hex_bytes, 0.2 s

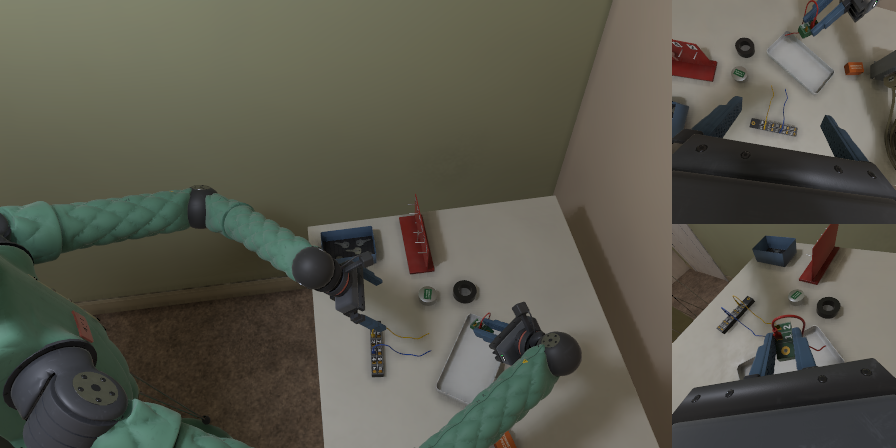R 228 1275 646, -56 57 59, 72 0 69, 24. L -13 1193 677, 61 79 1, 2 0 -100, 110. Camera 1426, -7 79 61, 100 9 0

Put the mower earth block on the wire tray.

68B7EF90E800800800FFF8017FD801800800800000
